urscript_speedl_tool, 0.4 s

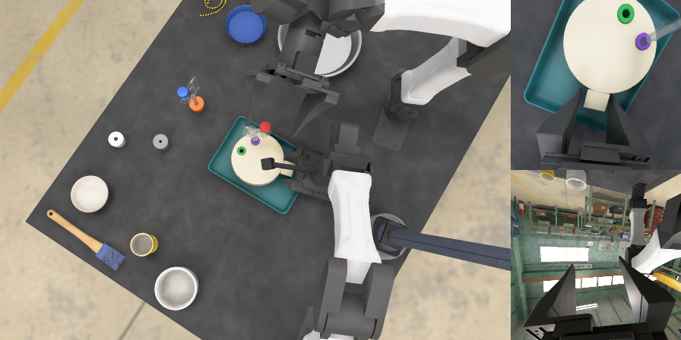R 25 686 182, -29 28 -92, 94 26 -21, 75. L 71 982 156, -31 94 11, 25 -3 97, 46. Camera 1001, 0 99 16, 100 0 0

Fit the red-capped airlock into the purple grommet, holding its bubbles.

speedl(in_tool([0.000, 0.000, 0.000, 0.00, 0.00, 0.00]), a=5) # right
rq_move(0) # right
speedl(in_tool([0.000, -0.005, -0.001, 0.02, 0.00, 0.01]), a=5) # left
rq_move(65) # left
